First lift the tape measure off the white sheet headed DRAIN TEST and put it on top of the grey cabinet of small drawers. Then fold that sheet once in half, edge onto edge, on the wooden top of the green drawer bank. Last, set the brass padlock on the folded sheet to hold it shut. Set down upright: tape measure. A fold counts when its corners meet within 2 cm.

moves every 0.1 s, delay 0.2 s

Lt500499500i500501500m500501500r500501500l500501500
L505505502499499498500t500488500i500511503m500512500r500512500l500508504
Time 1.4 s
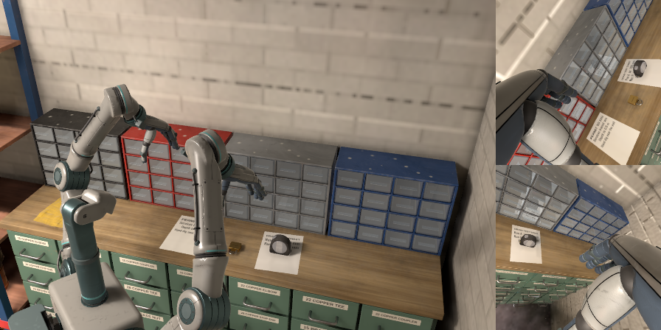C531 R491677507500600499574500568093t515490622i521603619m504605623r487605619l472601598e473694433 L431676571501600500427501432093t515510622i521397619m504395623r487394619l472398598e362696571

L513513505497497495500i500510503r500512500
L523523510495495492500t500489500m500511500r500510499
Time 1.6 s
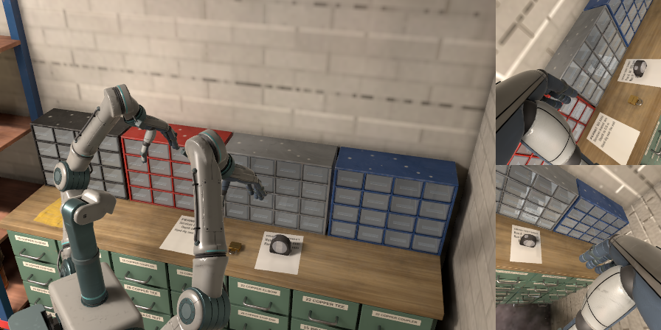C531 R491677507500600499574500568093t515490622i521603619m504605623r487605619l472601598e473694433 L432676571501600500427501432093t515509622i521398619m504396623r487396620l472399599e362696571

L530531514493493489500t500495500m500505500l500505502
L535536516492492488500t500496500i500504501m500504500r500504500e507530528
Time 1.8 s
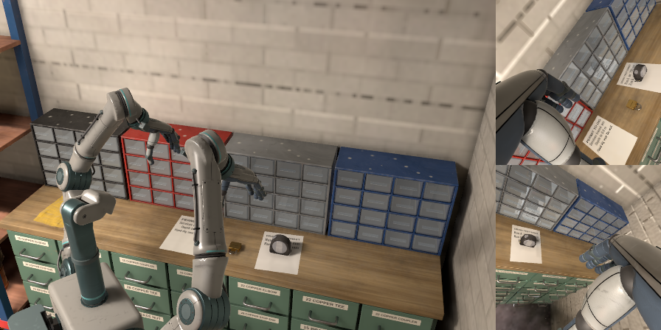C531 R491677507500600500574500568093t515490622i521603619m504605623r487605619l472601598e473694433 L437681573508600497430503429077t515498622i521406622m504407623r488407619l472406602e363701577

L536537515492492487500t500497500i500502500m500501500e506531525
L536538514492492487500t501483499i500509501m500505500e502530521
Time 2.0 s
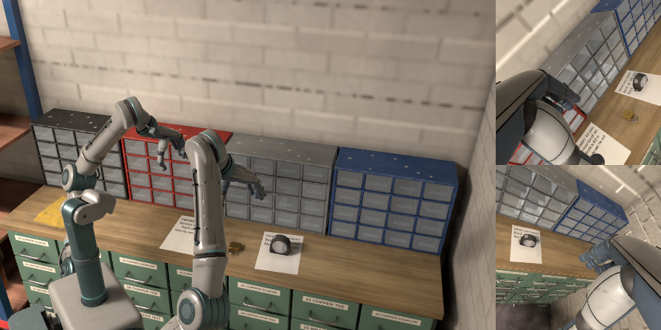C531 R491677507500600499574500568093t515490622i521603619m504605623r487605619l472601598e473694433 L445689577517598491435504425072t515496622i521408622m504410623r488409619l472409603e365707583

L536537514492492487500t500496500i500503501m500502500e500528518
L536537514492492486500t501486499i500510501m500505500e500526515
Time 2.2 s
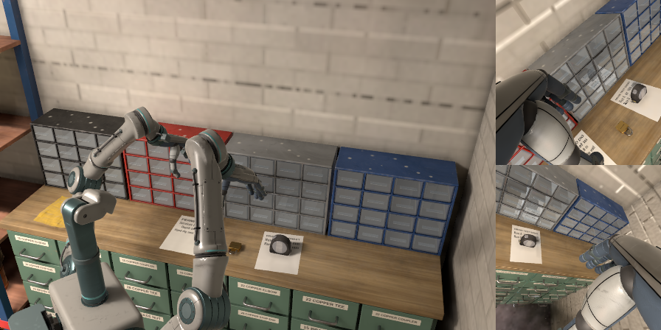C531 R491677507500600499574500568093t515490622i521603619m504605623r487605619l472601598e473694433 L452695579525596488438506421069t515494622i521409623m504410623r488410619l472409603e365711585

L536538515492492486500t499508500i500497500m500498500e499526513
L536538515492492486500e500524511
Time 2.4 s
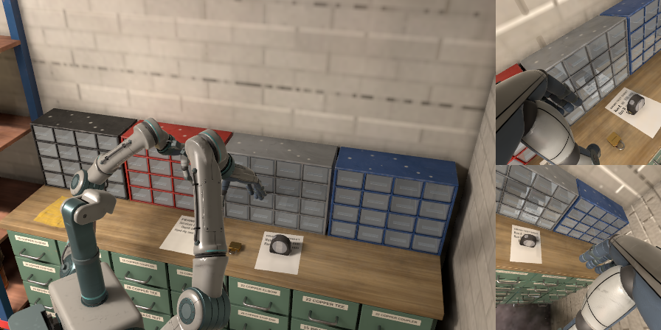C531 R491677507500600500574500568093t515490622i521603619m504605623r487605619l472601598e473694433 L462705582537591483445507417056t516485622i521415623m504413623r488411619l472409603e366720591

L536538514492492487500e501521509
L537538514492492487500t500504500e503519507
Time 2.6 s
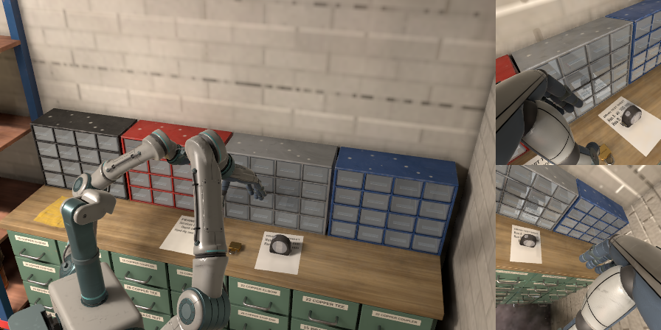C531 R491677507500600499574500568093t515490622i521603619m504605623r487605619l472601598e473694433 L471713585548586479451507413063t515490622i521413623m504412623r488411619l472410603e366725593

L537538514492491486500e505518506
L536539514493491487500e507517506
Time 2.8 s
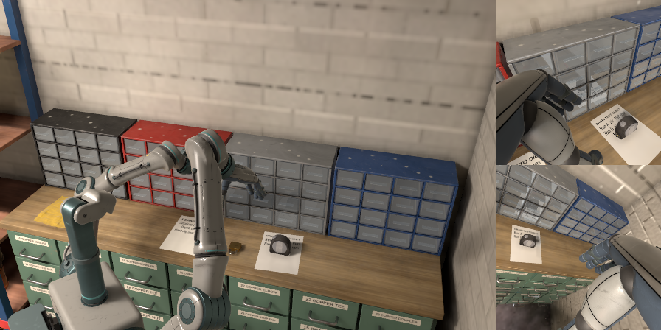C531 R491677507500600500574500568093t515490622i521603619m504605623r487605619l472601598e473694433 L479721588557579477456506410067t515493622i521411623m504411623r488411619l472410603e367729595

L536540513493492488500
L535543511493493489500
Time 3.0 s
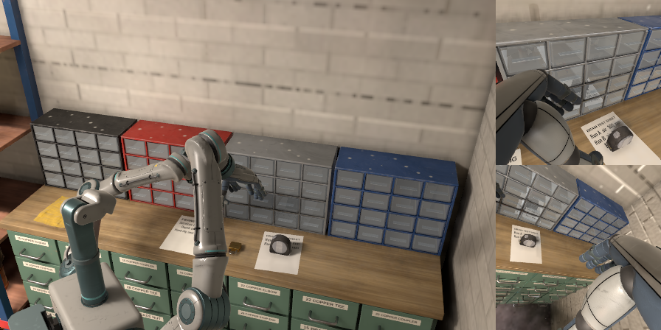C531 R491677507500600499574500568093t515490622i521603619m504605623r487605619l472601598e473694433 L488729591566572477463504407068t515494622i521411623m504411623r488411619l472410603e368733596

L532545508494494490500
L529547505496495492500
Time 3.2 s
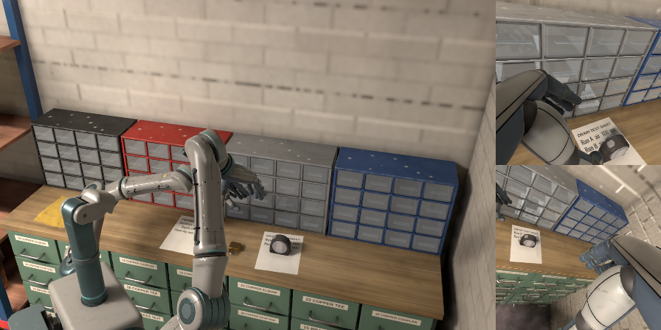C531 R491677507500600499574500568093t515490622i521603619m504605623r487605619l472601598e473694433 L496738593572565477467502405068t515494622i521411623m504411623r488411619l472410603e371736597

L524546502498497495500e517515502
L518540500499498497500e513516502
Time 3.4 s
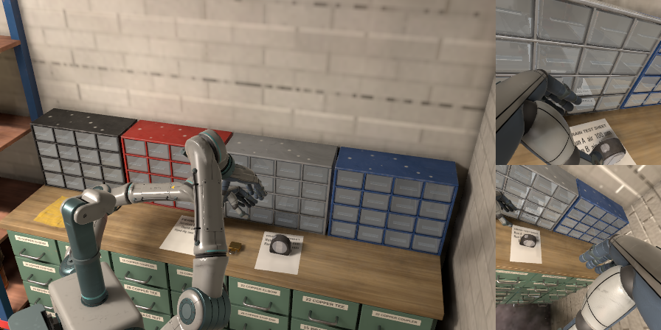C531 R491677507500600499574500568093t515490622i521603619m504605623r487605619l472601598e473694433 L502748594577560477471501404068t515494622i521411623m504411623r488411619l472410603e374739598

L512529499499499499500
L506516499
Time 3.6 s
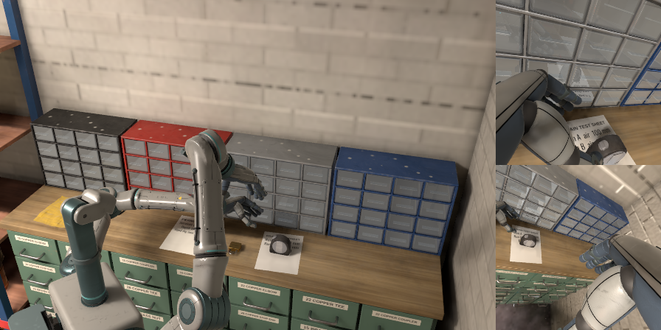C531 R491677507500600499574500568093t515490622i521603619m504605623r487605619l472601598e473694433 L507757594579558477472500404068t515494622i521411623m504411623r488411619l472410603e377742598

L502506499
hold
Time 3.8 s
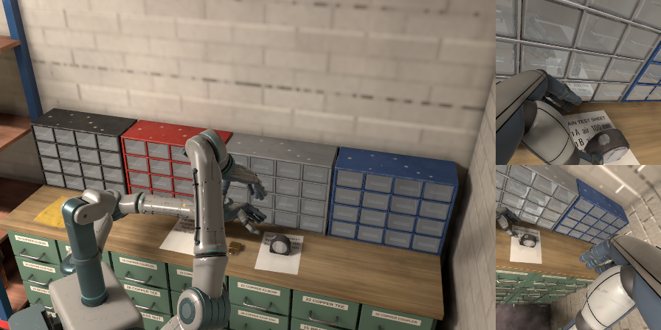C531 R491677507500600499574500568093t515490622i521603619m504605623r487605619l472601598e473694433 L508761594579557477472500404068t515494622i521411623m504411623r488411619l472410603e378743598

hold
L501501500t500499500i500501500m500501500r500501500l500499500
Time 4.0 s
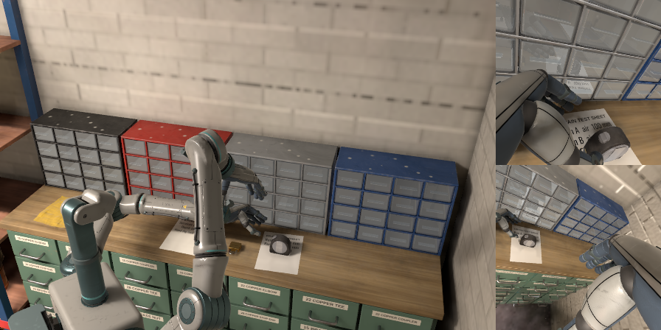C531 R491677507500600499574500568093t515490622i521603619m504605623r487605619l472601598e473694433 L508762594579557477472500404068t515494622i521411623m504411623r488411619l472410603e379744598

L508506498t500495500i500505500m500505500r500505500l500504502
L515512496i500505500l501506502
L520517495i500505500m500505500r500505500l500503501
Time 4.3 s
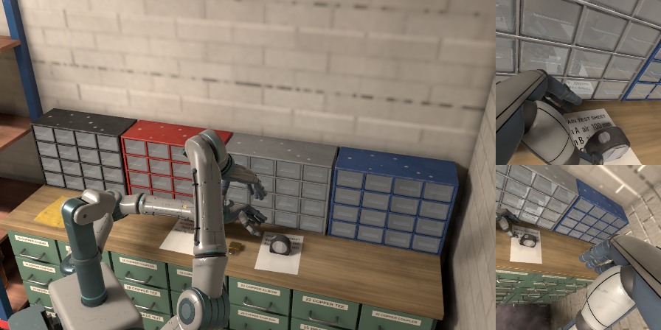C531 R491677507500600499574500568093t515490622i521603619m504605623r487605619l472601598e473694433 L509762594579557477472500404068t515494622i521411623m504411623r488411619l472409604e379744598

L523519494i500503500m500504500r500503500l500504501
L524519494t500499500
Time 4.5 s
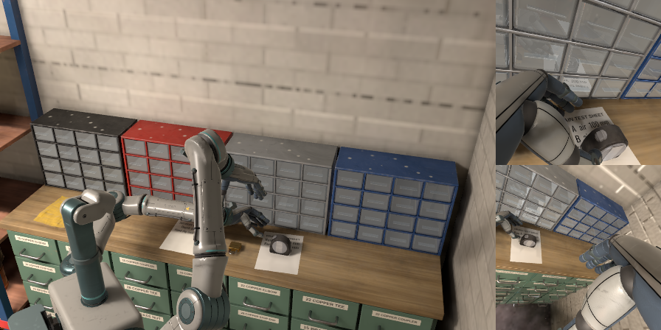C531 R491677507500600499574500568093t515490622i521603619m504605623r487605619l472601598e473694433 L513765593578558477472500404059t515490622i521416623m504415623r488415619l472414605e384744597

L523519494t500498500m500501500l500502501
L519516494t500497499i500503500m500502499
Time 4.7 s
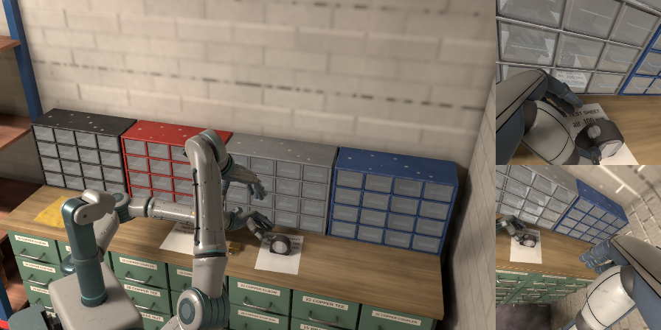C531 R491677507500600499574500568093t515490622i521603619m504605623r487605619l472601598e473694433 L518769591578558477472500404056t515489622i521418623m504418623r488417619l472415606e390746596

L514512496t500499500i500501500m500500499
L507506498m500499500
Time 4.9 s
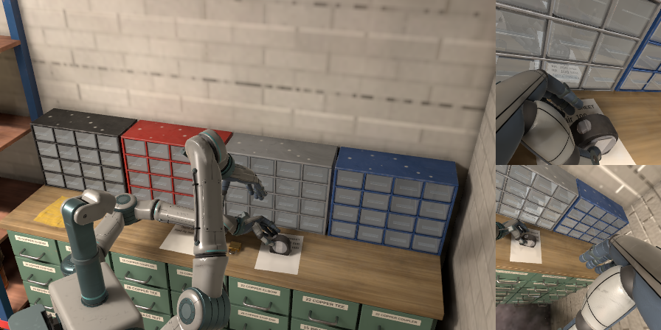C531 R491677507500600499574500568093t515490622i521603619m504605623r487605619l472601598e473694433 L523774590578558477472500404054t515487622i521418623m504418623r488417619l472416606e394747595

L502502499500501500500i500499500
hold
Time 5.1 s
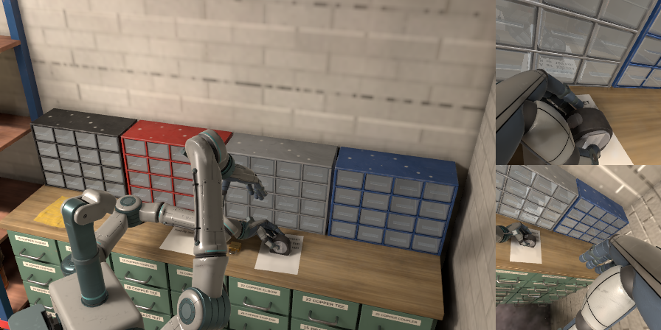C531 R491677507500600499574500568093t515490622i521603619m504605623r487605619l472601598e473694433 L526776589578558477472500404052t515486622i521419623m504419622r488417619l472416606e396747595

hold
Lt500494500i500507500m500506500r500506500l500506501
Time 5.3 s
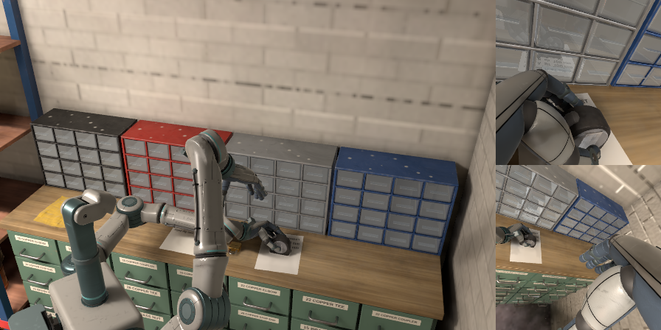C531 R491677507500600499574500568093t515490622i521603619m504605623r487605619l472601598e473694433 L526776589578558476471500404054t515487622i521419623m504418623r488417619l472416606e396747595

Lt500488500i500513500m500512500r500512500l500512502
Li500512500m500512500r500512500
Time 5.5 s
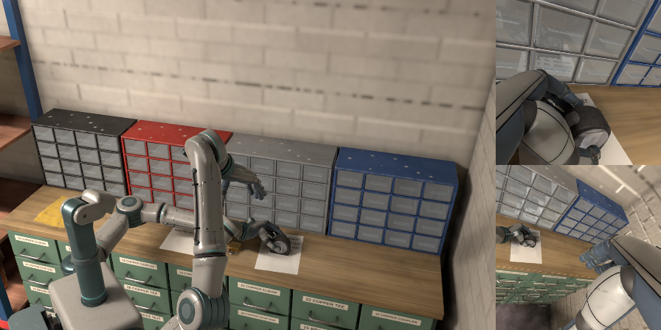C531 R491677507500600499574500568093t515490622i521603619m504605623r487605619l472601598e473694433 L526776589578558476471500404053t515487622i521419623m504418623r488418619l472417606e396747595

Li500512500m500512500r500512500l500512501
Lt500508499i500510499m500512500r500512500l500511500
